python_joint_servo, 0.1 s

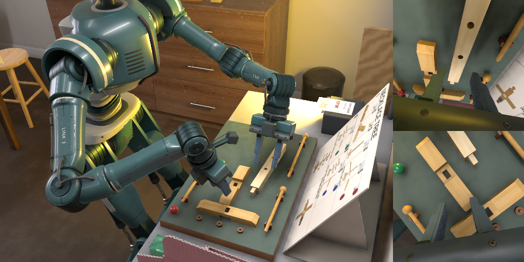R joints 36 52 -33 112 -107 89 -23, 447 -226 80, 16 33 -93, 90 -44 0, 37. L joints 62 -2 -52 62 -117 88 135, 527 -95 85, -4 -43 -90, 100 -9 0, 40. Torso joints 385. Base. Camera 777 -987 853, -37 72 -58, 91 41 -6
right.servo_j([0.622, 0.902, -0.578, 1.953, -1.874, 1.545, -0.395])
right.gripper.move(0.037)
left.servo_j([1.077, -0.040, -0.906, 1.087, -2.036, 1.537, 2.362])
left.gripper.move(0.040)
torso.move(0.385)
base.move(0.000, 0.000, 0.000)

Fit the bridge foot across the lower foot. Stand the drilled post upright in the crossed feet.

right.servo_j([0.578, 0.935, -0.554, 2.019, -1.922, 1.521, -0.219])
left.servo_j([1.076, -0.039, -0.906, 1.088, -2.035, 1.537, 2.362])
